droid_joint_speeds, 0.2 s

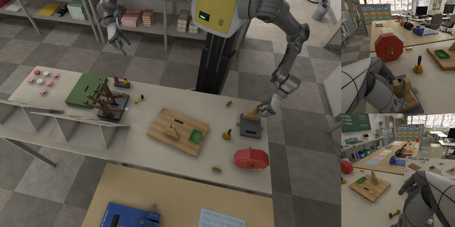R joints 74 101 -93 122 142 -28 -15, 474 -340 328, -24 52 -82, 91 42 0, 51, tips 11 5 134, 16 97 135, 7 47 80, -11 43 71. L joints -50 33 15 130 56 -38 23, 260 456 106, 21 -48 -85, -91 -42 1, 11, tips 15 -32 134, 17 -70 135, 7 -47 80, -11 -44 71. Torso joints 876. Camera 1058 410 1039, -44 -32 -84, -60 80 0

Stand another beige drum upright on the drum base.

[0.00, 0.00, 0.00, 0.00, 0.00, 0.00, 0.00, 0.51, 0.000, 0.000, 0.000, 0.000, 0.000, 0.000, 0.000, 0.000, 0.000, 0.000, 0.000, 0.000, 0.00, 0.00, 0.00, 0.00, 0.00, 0.00, 0.00, 0.88, 0.001, -0.015, -0.001, 0.000, 0.000, 0.000, 0.000, 0.000, 0.000, 0.000, 0.000, 0.000, 0.000]
